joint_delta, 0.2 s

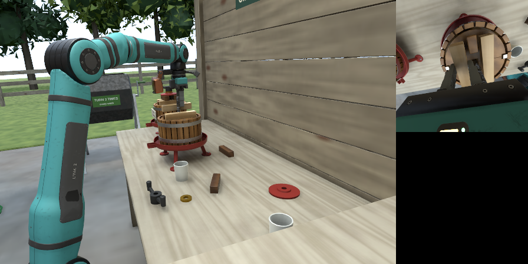R joints -24 12 80 0 87 -136, 725 295 263, 0 0 -100, -34 -94 0, 27. Camera 2 -716 457, 61 75 -26, 77 -64 -5

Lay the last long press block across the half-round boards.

R502498526500476498473
